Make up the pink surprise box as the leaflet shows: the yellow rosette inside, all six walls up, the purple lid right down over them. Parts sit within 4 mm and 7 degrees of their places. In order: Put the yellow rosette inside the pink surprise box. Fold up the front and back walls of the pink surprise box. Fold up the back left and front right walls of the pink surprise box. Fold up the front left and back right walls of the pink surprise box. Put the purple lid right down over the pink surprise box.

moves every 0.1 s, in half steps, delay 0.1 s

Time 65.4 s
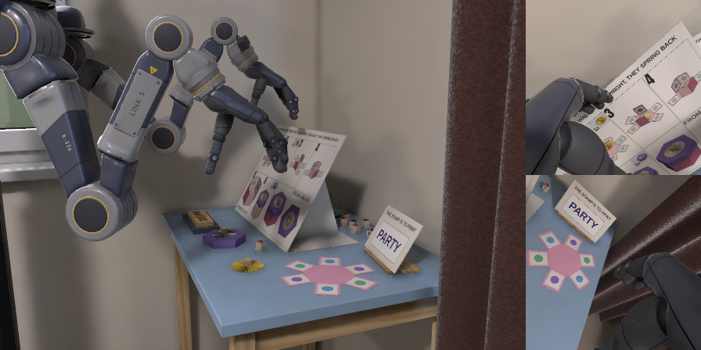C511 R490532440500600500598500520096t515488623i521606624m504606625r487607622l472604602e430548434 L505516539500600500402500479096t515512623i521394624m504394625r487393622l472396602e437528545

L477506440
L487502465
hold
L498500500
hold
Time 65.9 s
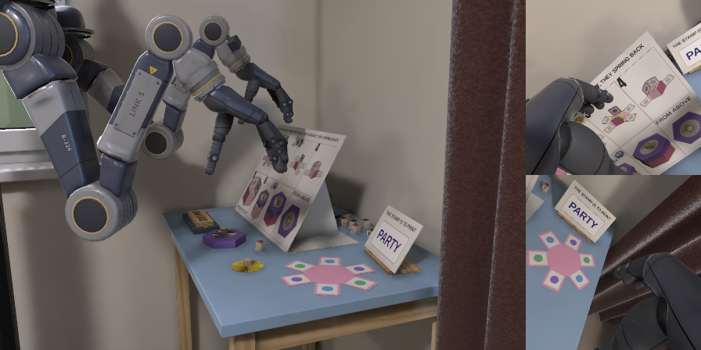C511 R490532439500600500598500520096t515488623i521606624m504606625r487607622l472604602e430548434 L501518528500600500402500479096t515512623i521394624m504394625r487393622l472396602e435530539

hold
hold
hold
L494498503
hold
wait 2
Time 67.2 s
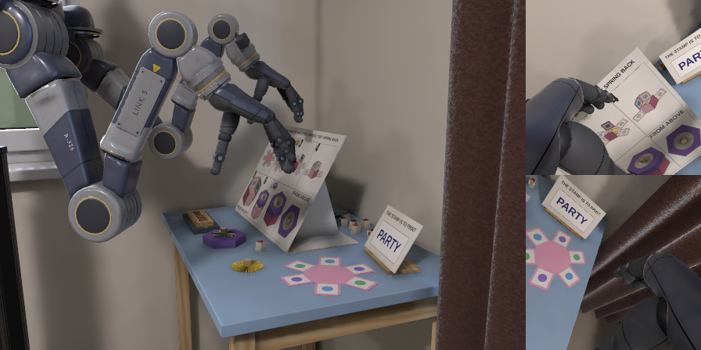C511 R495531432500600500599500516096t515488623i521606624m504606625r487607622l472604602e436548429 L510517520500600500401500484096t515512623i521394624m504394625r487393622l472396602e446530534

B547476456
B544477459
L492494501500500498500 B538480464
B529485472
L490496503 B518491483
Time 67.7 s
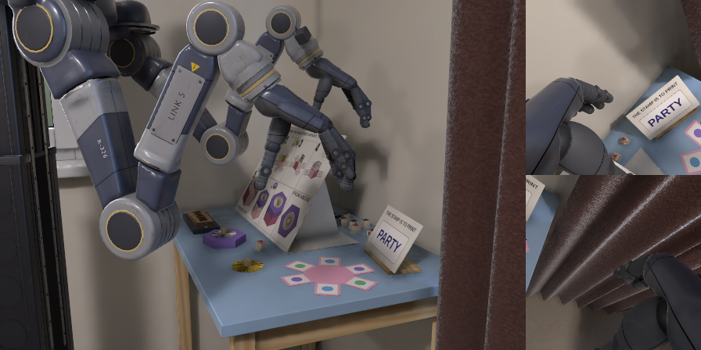C511 R512532404499600500600501500096t515488623i521606624m504606625r487607622l472604602e452548412 L541518488500600500400500500096t515512623i521394624m504394625r487393622l472396602e478530513

hold
hold
hold
hold
hold
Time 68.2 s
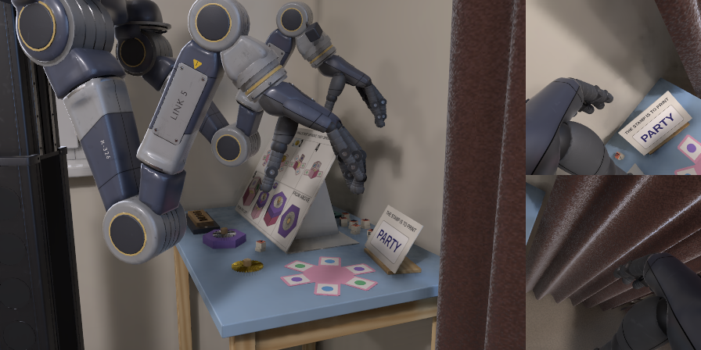C511 R513531400500600500600500497096t515488623i521606624m504606625r487607622l472604602e454548408 L544517483500600500400500503096t515512623i521394624m504394625r487393622l472396602e483530509

L504502498
hold
hold
L490518497500506500500t500499500i500501500m500502500r500502500l500501501
L487542489500512500500t500490501i500510501m500510500r500510500l500507504
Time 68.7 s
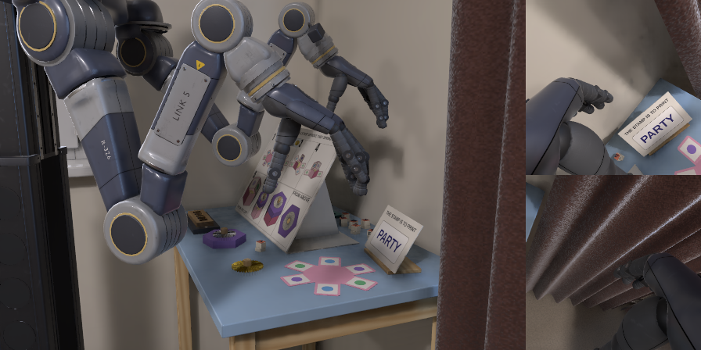C511 R514532399500600500600500497096t515488623i521606624m504606625r487607622l472604602e455548408 L545518482500600500400500503096t515512623i521394624m504394625r487393622l472396602e484530509

L484564481500518500500t500489501i500513501m500512500r500512500l500508504
L480580476500522500500t500492501i500507501m500512500r500512500l501508504
L476590474500526498500t500494500i500505500m500505500r500505500l500503501
L474592474498526498500i500502500m500501500r500503500l500503501
L474592474498526500500t500486501i500508500m500501500
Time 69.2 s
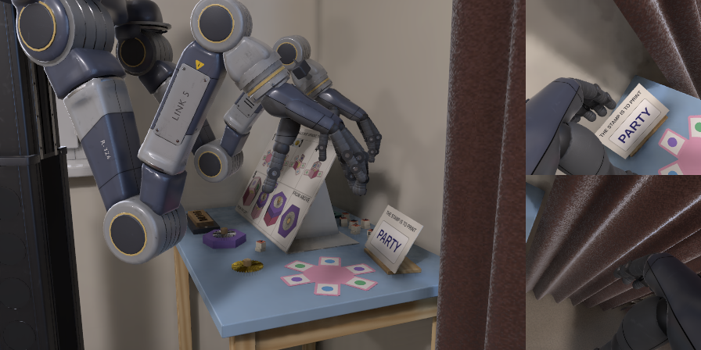C511 R514532399500600500600500497096t515488623i521606624m504606625r487607622l472604602e455548408 L541536477500600501402500521079t515501624i521406626m504407625r488407622l472404607e471541513

L476592474500526500500t500496500i500501500
L476594474500526500500t500501500
L476594476500524500500
L478588478500522498500
L480580480498520498500
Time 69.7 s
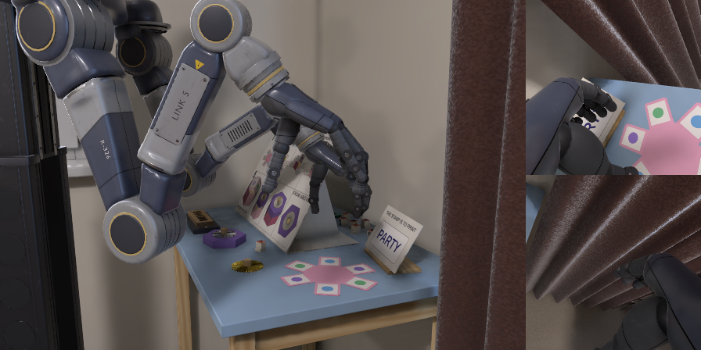C511 R514532399500600500600500497096t515488623i521606624m504606625r487607622l472604602e455548408 L534563469500600500410500544072t515496625i521409626m504408625r488408622l473410609e455549518

L485562485498514500500t500501500
L491544493500508500500
L496522498
hold
hold
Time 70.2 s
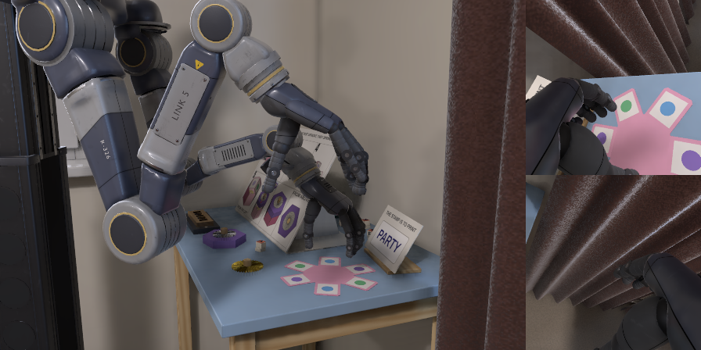C511 R514532399500600500600500497096t515488623i521606624m504606625r487607622l472604602e455548408 L531578466500600500416500555074t515498625i521409626m504408625r488408622l473410609e448551520

hold
hold
L498514502
L496528504
L496534504
L496534504
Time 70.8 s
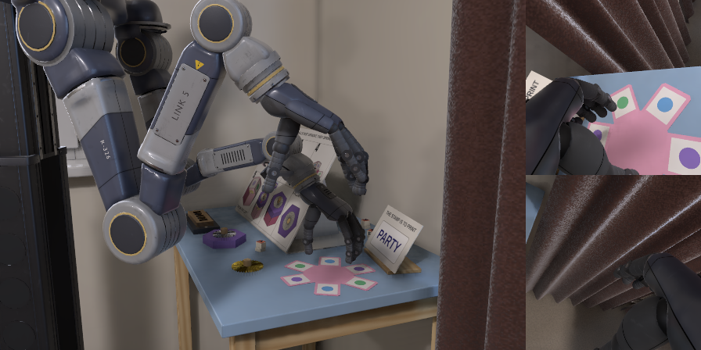C511 R514532399500600500600500497096t515488623i521606624m504606625r487607622l472604602e455548408 L531582466500600500416500554074t515498625i521409626m504408625r488408622l473410609e447552521

L498528504
L498520502
L498516500
L498512500
hold
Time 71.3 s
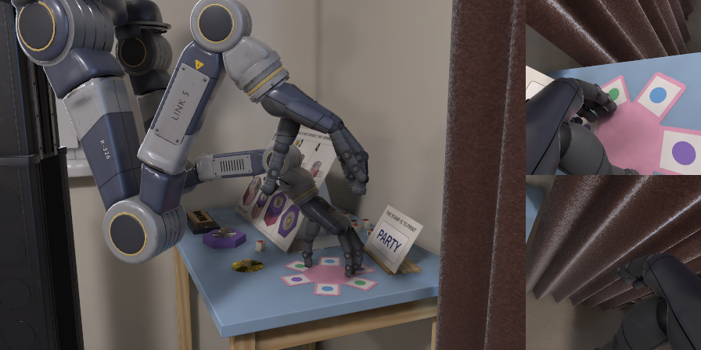C511 R514532399500600500600500497096t515488623i521606624m504606625r487607622l472604602e455548408 L531589467500600500416500554074t515498625i521409626m504408625r488408622l473410609e444552522

hold
hold
L498502502
L498506502
hold
hold
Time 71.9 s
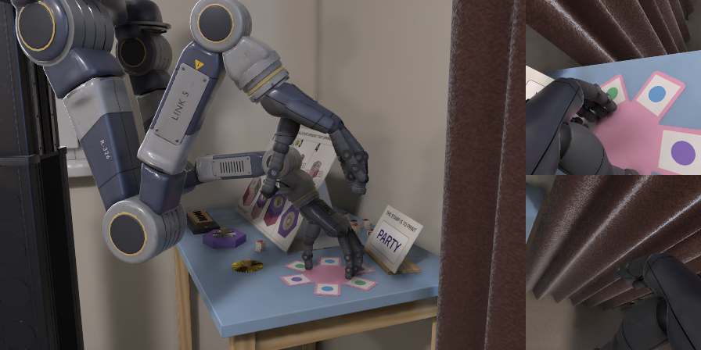C511 R514532399500600500600500497096t515488623i521606624m504606625r487607622l472604602e455548408 L531589467501600500416501554074t515498625i521409626m504409625r488408622l473410609e444552522

L498504500
L496506500500502500500
L488506497500510500500
L479506492500518502500
L475506486500524502500
L471506485500526500500
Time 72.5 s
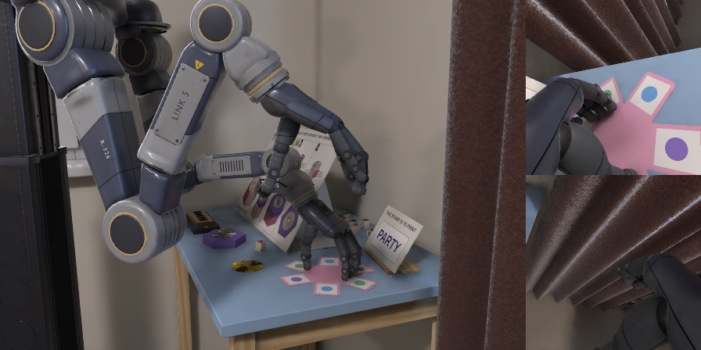C511 R514532399500600500600500497096t515488623i521606624m504606625r487607622l472604602e455548408 L529589465500600500421500562073t514497625i521409626m504408625r488408622l473410609e444552522

L469506485500526500500t502501500
L469506485500526500500
L473506486500524502500t503501500
L477506488500520502500t504501500
L483506493500512500500
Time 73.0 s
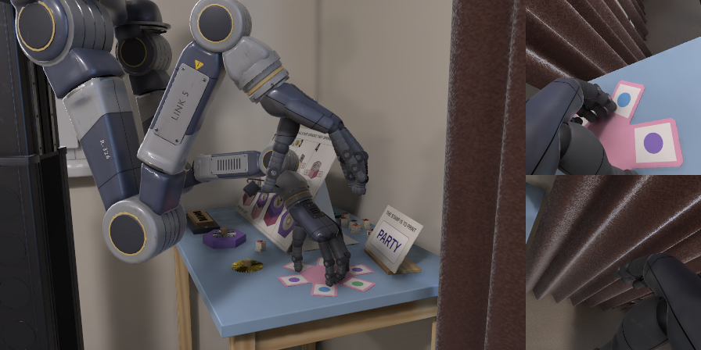C511 R514532399500600500600500497096t515488623i521606624m504606625r487607622l472604602e455548408 L522589461501600500438500578074t515498624i521409626m503408625r488408622l473410609e443552522

L490504499
L494498501500502502500t502500500m501500501
L496490500
L498474500t500499500m501501501
L498460500t499499500
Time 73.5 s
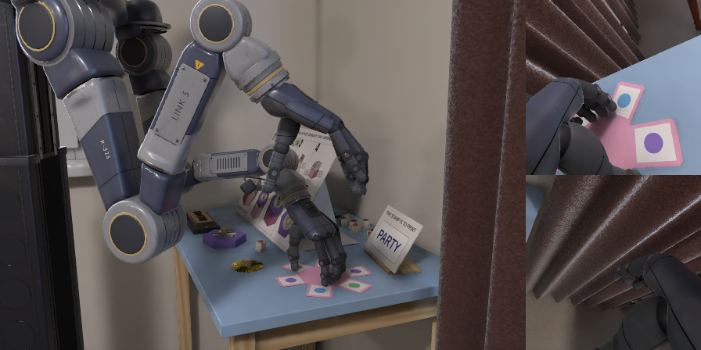C511 R514532399500600500600500497096t515488623i521606624m504606625r487607622l472604602e455548408 L521588461500600500441500580074t517498624i521409626m504408626r488408622l473410609e443553523

L498456500m500500499
L498458502t499500500m499500499
L498474502t499500500
hold
hold
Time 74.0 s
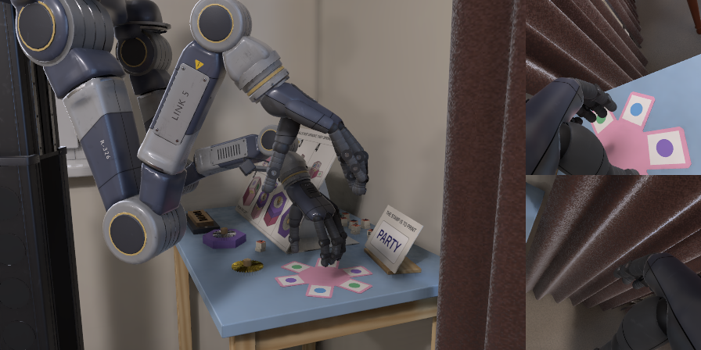C511 R514532399500600500600500497096t515488623i521606624m504606625r487607622l472604602e455548408 L521579461500600500441500581074t515498624i521409626m504409625r488408622l473410609e445552522

L509494507500486500500
L519488514500470500500
L524486516500462500500
L526490516500462500500
L519500514500470498500
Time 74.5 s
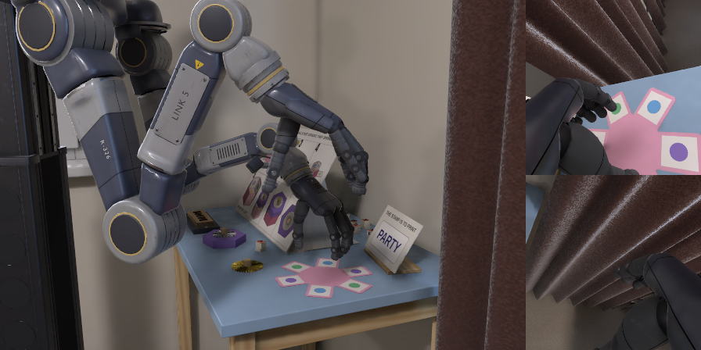C511 R514532399500600500600500497096t515488623i521606624m504606625r487607622l472604602e455548408 L525577463500600500424500565074t515498624i521409626m504409625r488408622l473410609e446552521

L511512509500480498500
L505510506500490500500
hold
hold
hold
L498514500
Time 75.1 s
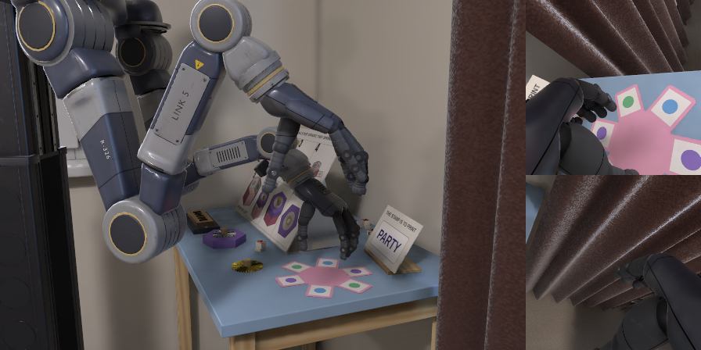C511 R514532399500600500600500497096t515488623i521606624m504606625r487607622l472604602e455548408 L528578465500600500416500555074t515498624i521409626m504409625r488408622l473410609e446552521

L498528500
L498536502
L498534502
L498528500
L498520500
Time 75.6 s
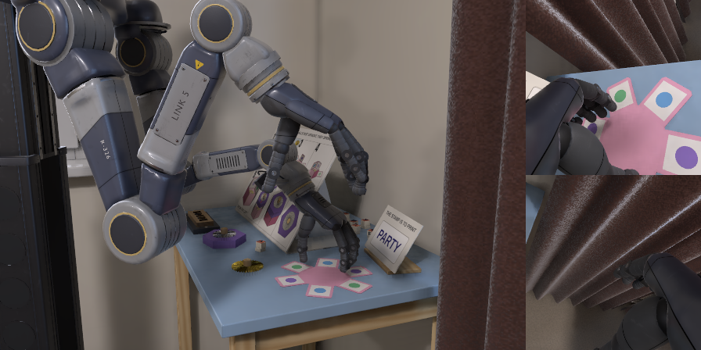C511 R514532399500600500600500497096t515488623i521606624m504606625r487607622l472604602e455548408 L528586465500600500416500555074t515498624i521409626m504409625r488408622l473410609e444552522

L498514500
L498512502
hold
hold
L498504502
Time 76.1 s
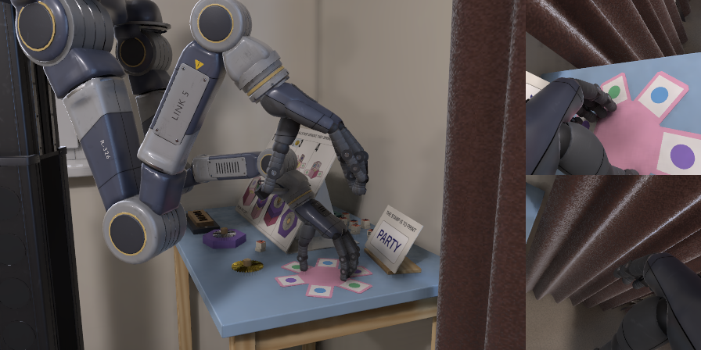C511 R514532399500600500600500497096t515488623i521606624m504606625r487607622l472604602e455548408 L528589465501600500416501555073t515498624i521409626m504409625r488408622l473410609e443552522

L496506500
L488506497500510500500m500499501
L479506490500520500500
L473506486500526502500
L471506485500528502500m501500500
L471506487500528502500t502501500
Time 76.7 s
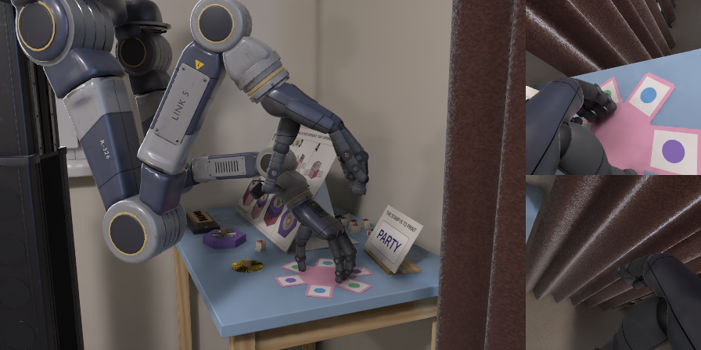C511 R514532399500600500600500497096t515488623i521606624m504606625r487607622l472604602e455548408 L525589463501600500424501565073t514497624i521409626m503408625r488408622l473410609e442553522

L475506488500524502500
L483506493500514502500
hold
L494500501m501501501
L494490501
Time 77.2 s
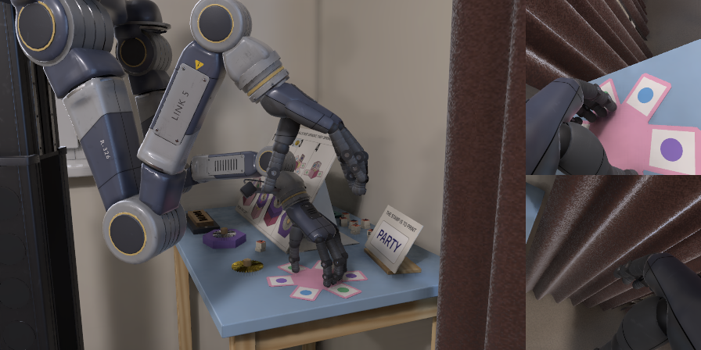C511 R514532399500600500600500497096t515488623i521606624m504606625r487607622l472604602e455548408 L521589461501600500435501576074t514498624i521409626m504408625r488408622l473410609e442553523

L496474500
L498460500
L498456502t499500500m499500499
L498458502
L500474500
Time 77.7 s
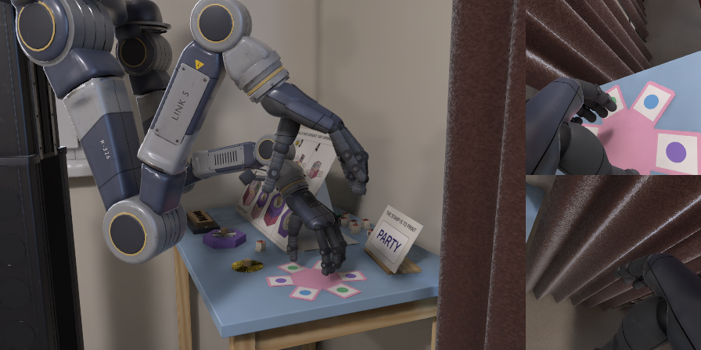C511 R514532399500600500600500497096t515488623i521606624m504606625r487607622l472604602e455548408 L521582461500600500435500576074t516498624i521409626m505409626r488408622l473410609e443552522

hold
L498498500
hold
hold
Rt517509502i501507497m500503500r500501500 L498500502
Rt548539497i502520490m500516497r499508497l499502499
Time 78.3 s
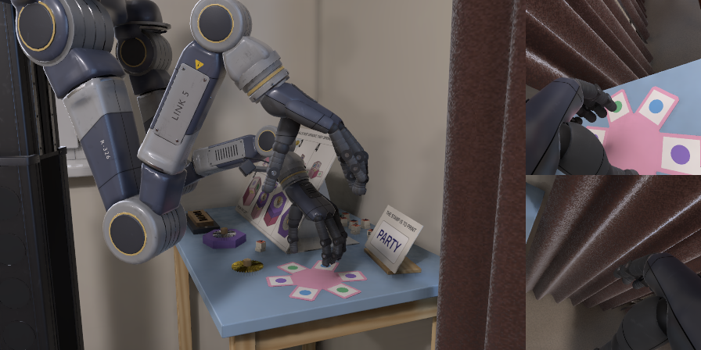C511 R514532399500600500600500497096t515488623i521606624m504606625r487607622l472604602e455548408 L521579460500600500435500576074t515498624i521409626m504409625r488408622l473410609e445552522

Rt560569479i504529482m500529491r498521491l496506496
Rt538589459i505531476m500538482r497526486l492512490
Rt499580455m500530481r496527481l491514487
Rt481550470l492513486
Rt483522487i500503496r498506495l495507493
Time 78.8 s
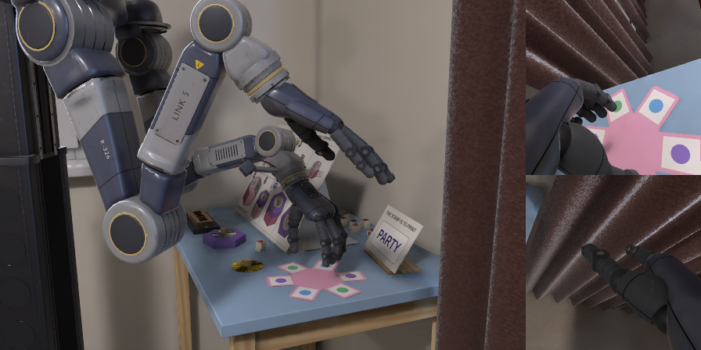C511 R514532399500600500600500497041t572589583i526639602m504649607r484638605l464615594e455548408 L521579461500600500435500576074t515498624i521409626m504409625r488408622l473410609e445552522

Rt491504499i497493507m500495505r500498502
Rt495488508i491463523m500457522r501476516l499497502
Rt488473512i492430525m500410508r504426513l505460516
Rt478460508i495421514m502404470r506405477l514426499
Rt469457496i499447502m503438449r506428450l516428468
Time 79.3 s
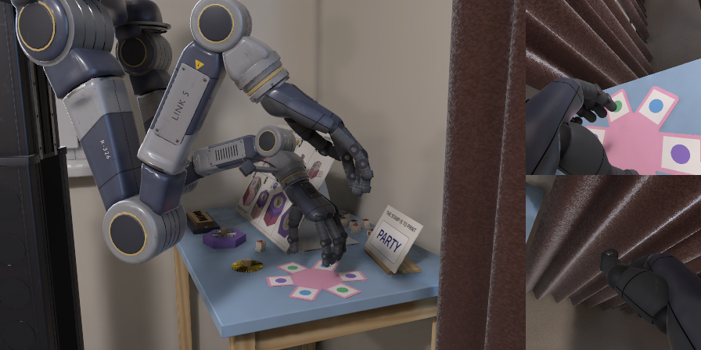C511 R514532399500600500600500497000t551583587i517590628m503583623r485590621l464597603e455548408 L521579461500600500435500576074t515498624i521409626m504409625r488408622l473410609e445552522

Rt476471492i500476497m502479461r503471452l506458457
Rt485483494l505490473
Rt493494497i500497499m500499496r500500493l504500493
R500502504500498500500i500497499l501501496 L494498503t500495500i500503500m500504500r500504500l500504500
R503518514500486496500t498498499i500496499 L479496512500504498500t500487500i500511500m500512500r500512500l500511500
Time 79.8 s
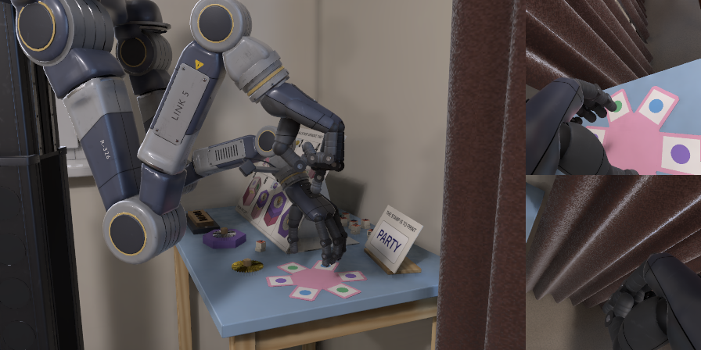C511 R514532399500600500600500497000t522546581i517551626m506543575r490540566l478538563e455548408 L521579461500600500435500576074t515498624i521409626m504409625r488408622l473410609e445552522

R504536528501472490500 L460494524500510500500i500511500m500512500r500512500
R505550538503460486500t499499500 L441492533500514500500t500488500i500511500m500512500r500512500l499506499
R508558543503452484500 L431490540500514500500t500499500i500503500m500503500r500506500
R510564545505450484500 L430492542500514500500t501492499i500504499m500502499r500505500l500503500
R512564547507450483500 L427494541500516500500t500499500i500504500m500503500r500503500
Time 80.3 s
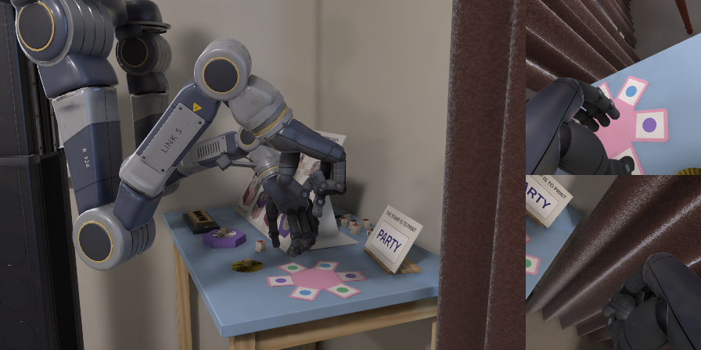C511 R517545408510599503595490531000t521544580i517548625m506543574r490540566l478539560e442552413 L507577469501600500444501583047t515484624i521422626m504423625r488423622l472421609e433553525

R512564545509452483500 L427496541500516502500t500496500i500505500m500504500r500503500l500504500
R510560541509454485500 L429496540500514502500t500498501m500504501l500502500
R507548534509462487500 L445504533500510500500t500490499i500504499m500501500
R504530522507474491500 L462512522502506500500t501478495i500511498m500505499
R501514510 L481508510t500501500i500501500m500501500
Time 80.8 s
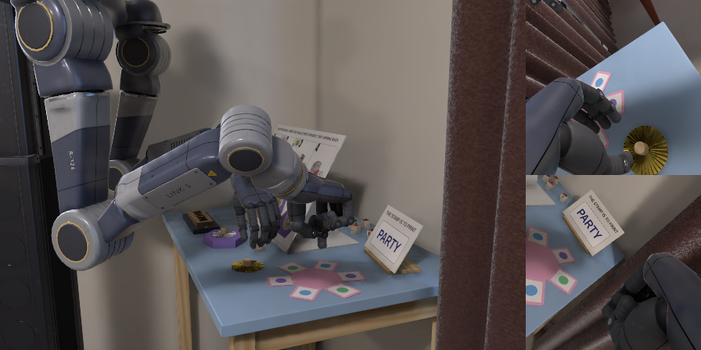C511 R520560419519597516572475564000t521544580i517548625m506543574r490540566l478539560e433553417 L490577479501600499454501589033t515476624i521429625m504427625r488427622l472425609e413551527

R500504502 Li500497501
R500500502500500500500 L498500500
hold
Lt500501500
hold
R496498500
hold
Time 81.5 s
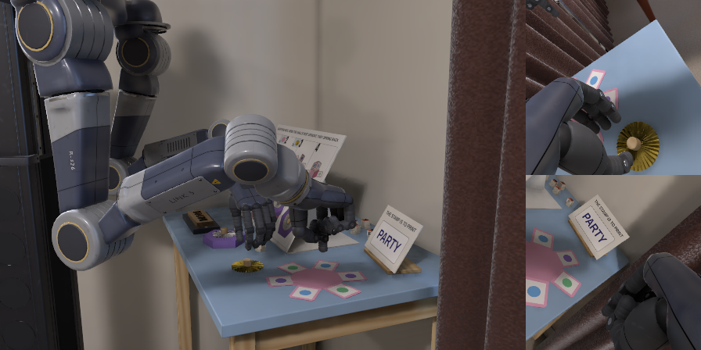C511 R521561420519597518570474566000t521544580i517548625m506543574r490540566l478539560e433553417 L489578480501600500455500589035t515479624i521428626m504428625r488427622l472425609e411551528

R496498500
hold
R498498500
hold
L498508502t500497500i500502500m500501500r500503500l500503500
L498522502t500489498i500506499m500503499
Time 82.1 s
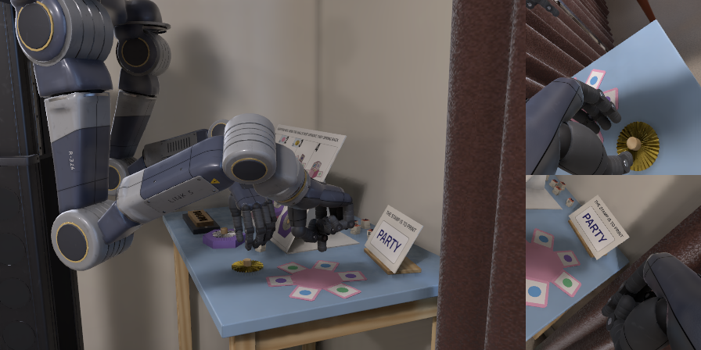C511 R520561420519597518571474566000t521544580i517548625m506543574r490540566l478539560e432553417 L489578480501600500455500589035t515478624i521428626m504428625r488427622l472425609e411551528

L498532500t500496500i500503500m500501500r500503500
L498534500t501489497i500507498m500504499
L498530500t500504501i500499500m500501500
L498524500
L498518502m500499501
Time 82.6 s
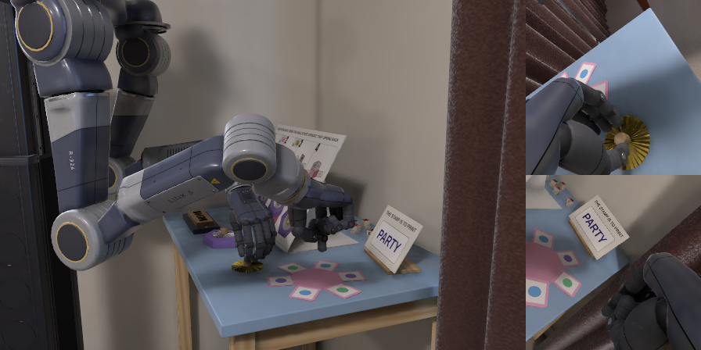C511 R520561420519597518571474566000t521544580i517548625m506543574r490540566l478539560e432553417 L488586479500600500455500589023t516471623i521433624m504432624r488430622l472428609e408550528

L498514502
L498510500
hold
hold
L498500500t500496500i500503500m500504500r500504500l500504500
L498498502t500495500m500505500r500505500l500505500
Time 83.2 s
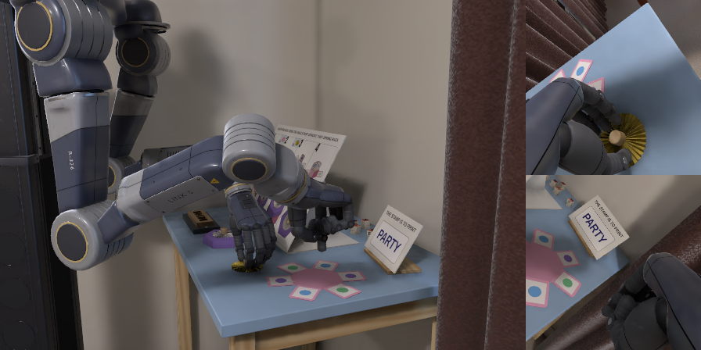C511 R520561420519597518571474566000t521544580i517548625m506543574r490540566l478539560e432553417 L489588480501600500455500589029t515475624i521431625m504431625r488430622l472428609e408550528

Li500504500m500505500r500505500l500505500
L498498500t500496500i500504500m500505500r500505500l500505500
Lt500496500m500505500r500505500l500505500
Lt500496500i500504500m500505500r500505500l500505500
Lt500496500i500504500m500505500r500505500l500505500
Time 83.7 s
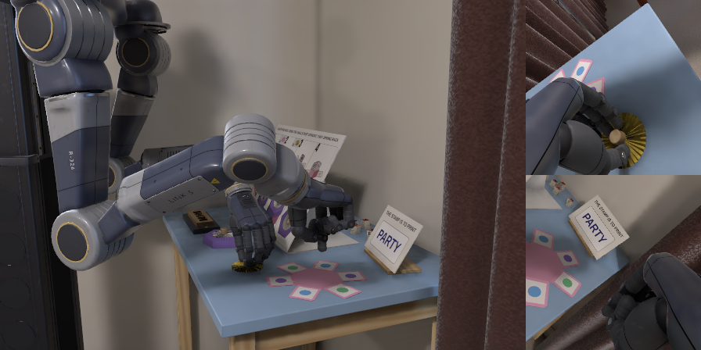C511 R520561420519597518571474566000t521544580i517548625m506543574r490540566l478539560e432553417 L489588480500600500455500589017t515469624i521437625m504438625r488438622l472436609e408550528

Lt500496500i500504500m500505500r500505500l500505500
Lt499500500i500504500m500503500r500505500l500505500
Li500504500m500500499r500505500l500505500
Lt500495499i500501500m500502499
Lt501487496i500503498m500504498
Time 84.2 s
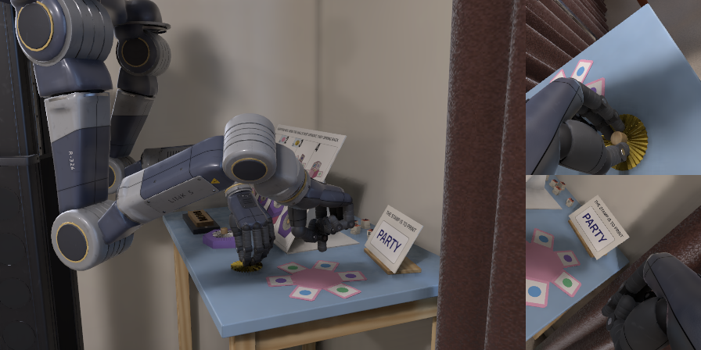C511 R520561420519597518571474566000t521544580i517548625m506543574r490540566l478539560e432553417 L489588480501600500455500589011t515468625i521441625m504442626r488445622l472443609e408550528

L498498500t501485495i500503498
L498494500t501487496i500505498m501505498
L500488500i499506498
L508478497500502500500t500490497i499507498m501506498
L521470490500504502500
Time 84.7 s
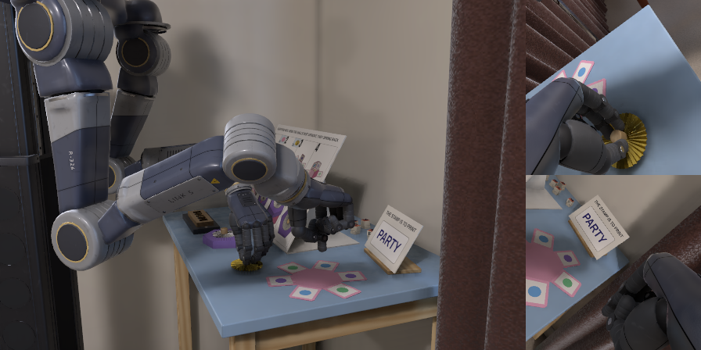C511 R520561420519597518571474566000t521544580i517548625m506543574r490540566l478539560e432553417 L489587480501600500455500589008t516464624i521440625m504442626r488447622l472445609e408550528

L548474478498506502500
L575484465498508502500
L589488458500506500500
L590488454t500488497
L584488454500496498500t500487496i500508498m500507497
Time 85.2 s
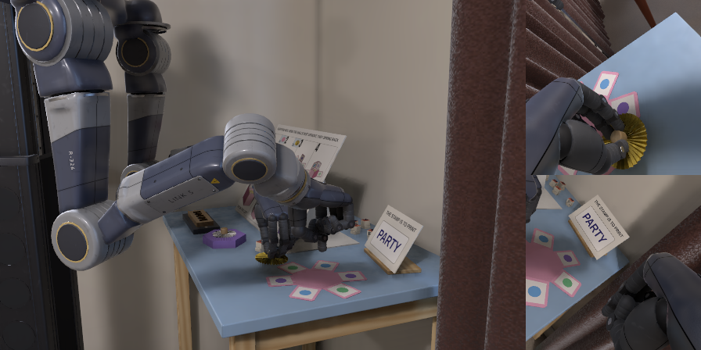C511 R521561420519597518571474566000t521544580i517548625m506543574r490540566l478539560e432553417 L504582472499600500459500591008t516465624i521441625m504442626r488447622l472445609e430553525

L577490459500492498500t500485495i500509497
L556502471500492498500t500484495
L533514483
L511514493
L502504500t500488495i499507497
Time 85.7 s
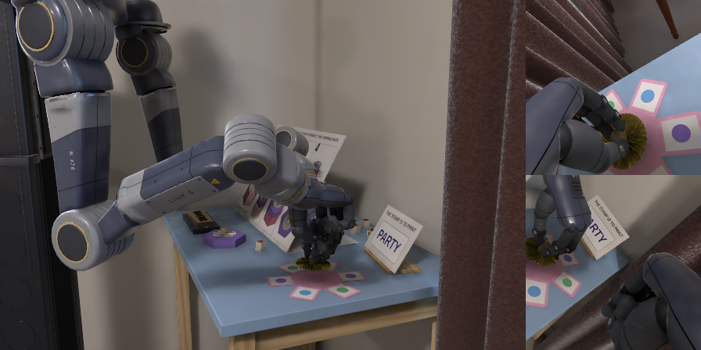C511 R521561420519597518571474566000t521544580i517548625m506543574r490540566l478539560e432553417 L522582462499600501455499589007t516464624i522441625m503442626r488447622l472445609e449551521

Lt500490496i499506498m501506497
hold
L498500500
L498508500
L498518502
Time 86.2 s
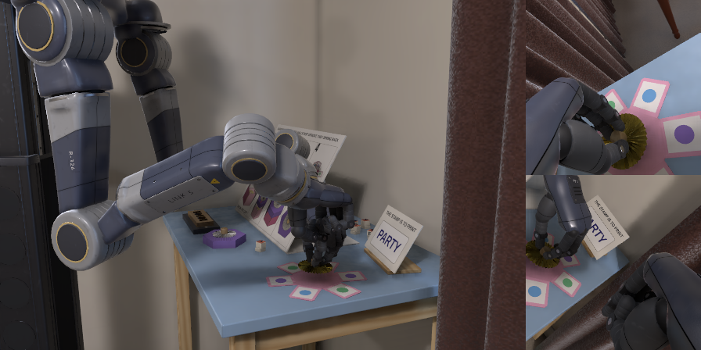C511 R520561420519597518571474566000t521544580i517548625m506543574r490540566l478539560e432553417 L523582462500600500455500589008t516465624i522441625m504443626r488447622l472445609e449551521

L498518502
L498514502
L498512500
L500510500
L498506500
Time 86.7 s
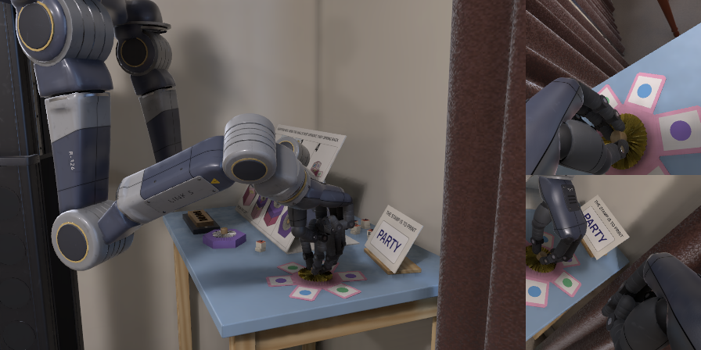C511 R520561420519597518571474566000t521544580i517548625m506543574r490540566l478539560e432553417 L523587462500600500455500589008t516465624i522441625m504443626r488447622l472445609e447552522

hold
hold
hold
Lt500495499i499503499m500503499
Lt500501500i500501500m500501500
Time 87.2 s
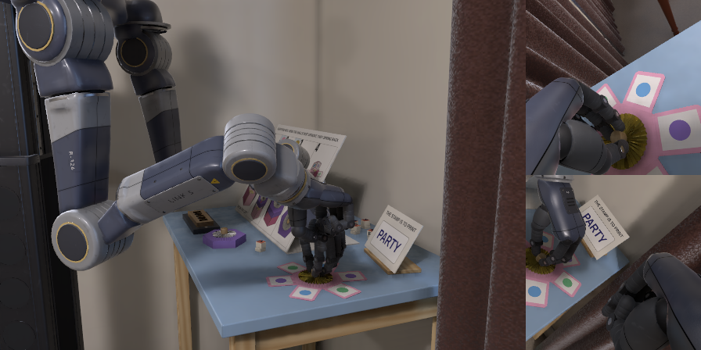C511 R520561420519597518571474566000t521544580i517548625m506543574r490540566l478539560e432553417 L523588462500600500455500589008t516465624i522441625m504443626r488447622l472445609e447552522

Lt500501500i500498500m500498500r500498500l500498500
Lt500502500i500497500m500497500r500497500l500497500
Lt500503500i500496500m500496500r500495500l500495500
Lt500508500i500492500m500490500r500492499l500491500
Lt499511500i500490500m500487499r500488500l501487500
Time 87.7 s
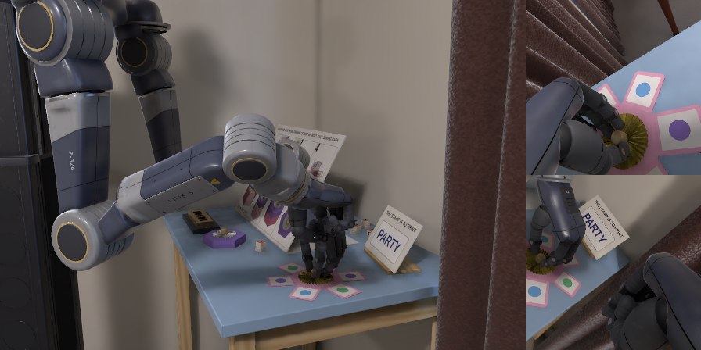C511 R520561420519597518571474566000t521544580i517548625m506543574r490540566l478539560e432553417 L523588462500600500455500589015t516468624i521438625m503439626r488443622l472441609e447552522

Lm501490499l500487500
Lr500490501l501490500
Lr500493500l500494500
hold
Ll500499500
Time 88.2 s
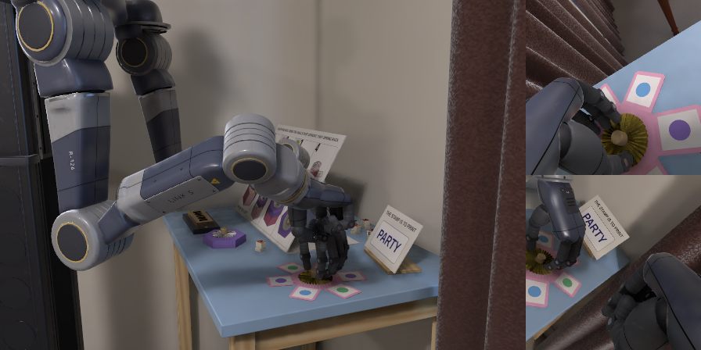C511 R520561420519597518571474566000t521544580i517548625m506543574r490540566l478539560e432553417 L523588462500600500455500589035t515478624i521428625m504427625r488429622l473425609e447552522

hold
L498496502
L498488502
L498476500
R493502509498492502500 L506468499
R484510524497482506500 L516466501500504500500
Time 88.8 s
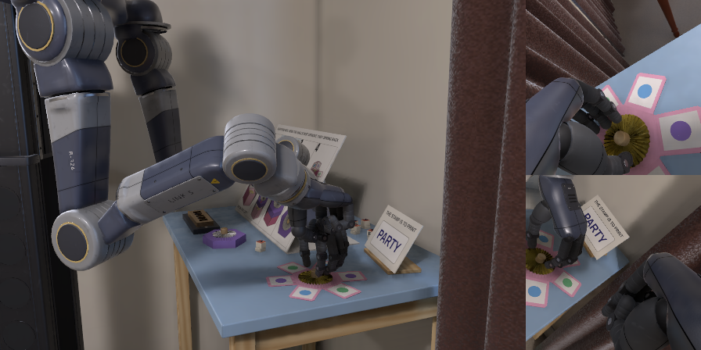C511 R520561420519597518571474566000t521544580i517548625m506543574r490540566l478539560e432553417 L523585462500600500455500589036t515479624i521428625m504427625r488427622l473425609e448552522

R476518540493468513500 L532468501502510500500
R465526557489454517500 L544474502504516500500
R460530566485448517500 L553478503504516502500
R456532568484446518500 L553482503504516502500
R454532570481446516500 L552486501504518500500
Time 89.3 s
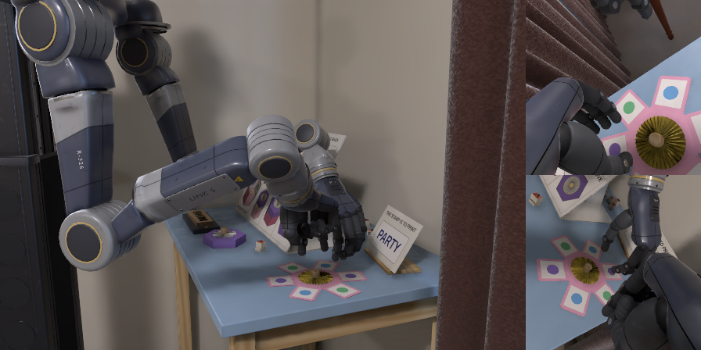C511 R513567432502599513547488588000t521544580i517548625m506543574r490540566l478539560e436553416 L533578462499600503464497593036t515479624i521428625m504427625r488427622l473425609e461547519

R454534570481446514500 L552488501506518499500
R452534571481446512500 L553490503506516499500
R454536570479448510500 L552492501504516500500
R461534560481456508500 L544498502502514500500
R470530543486468503500 L530502501502510498500
